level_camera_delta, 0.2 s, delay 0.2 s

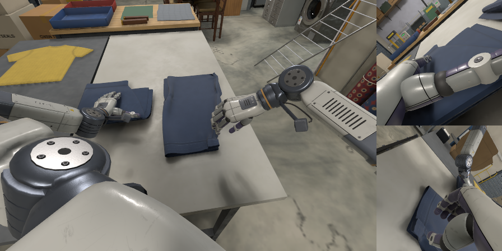R 116 412 344, -24 96 15, -96 -21 -18, 32, tips 15 23 124, 21 70 126, 4 71 125, -12 71 122, -28 73 109. L -300 516 516, -5 92 39, 9 39 -92, 96, tips 122 -1 31, 26 -138 104, 3 -145 110, -16 -136 106, -35 -119 91. Base. Head 41 49. Camera 519, 0 75 66, 100 0 0

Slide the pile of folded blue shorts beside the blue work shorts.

R499500501500500500501t500500500i500500500m500501500r500500500l500500500 L499480501496500499499t500500500i500500500m499512509r501514509l500500500 B500500500
